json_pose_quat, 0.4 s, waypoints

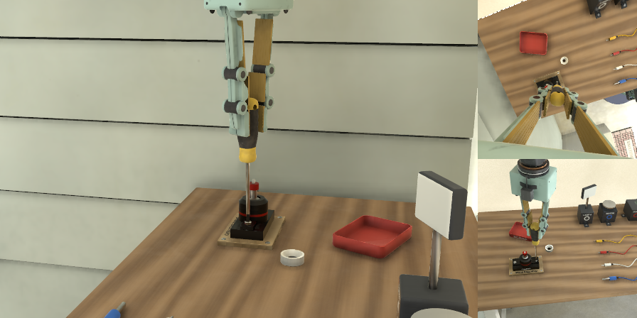R 688 -426 1056, 1 1 -100, -89 46 0, 30. Camera -237 -620 1234, 94 21 -25, 22 -98 0
{"arm": {"position": [0.688, -0.426, 1.056], "rotation": [0.005, -0.521, 0.854, 0.000], "gripper": 0.030}}

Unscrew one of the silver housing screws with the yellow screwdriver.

{"arm": {"position": [0.687, -0.427, 1.061], "rotation": [0.001, -0.642, 0.766, -0.003], "gripper": 0.021}}
